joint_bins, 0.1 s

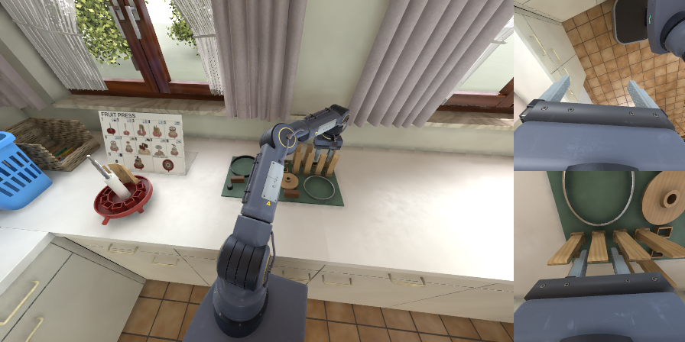R joints 93 44 -52 44 46 87 133, -137 -757 111, 0 0 -100, 98 19 0, 42. L joints -16 21 12 59 -23 109 -82, 450 161 384, -1 0 -100, -97 26 1, 110. Torso joints 582. Base. Head -74 46. Camera -7 -80 663, 19 -67 -72, -96 -28 0

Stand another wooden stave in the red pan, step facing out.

128 128 128 129 128 128 128 5 128 128 128 128 128 128 128 255 128 128 128 128 128 128
